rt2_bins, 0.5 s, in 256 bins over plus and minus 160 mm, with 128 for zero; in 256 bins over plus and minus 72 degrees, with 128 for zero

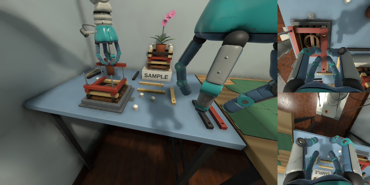R 301 -59 164, 1 0 -100, 50 86 1, 44, tips 0 -28 123, 28 0 123, 0 29 123, -28 0 123. L 525 221 139, 1 0 -100, 70 71 0, 20, tips 0 17 122, 16 0 122, 0 -17 122, -17 0 122. Base. Head 12 33. Camera 164 19 246, 82 18 -54, 22 -98 0

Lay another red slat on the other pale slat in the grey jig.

0 128 128 128 128 128 128 167 128 128 128 128 128 128 128 128 128 128 128 128 128 128 124 128 128 128 243 128 128 128 128 128 128 128 128 128 128 128 128 128 128 128 128 128
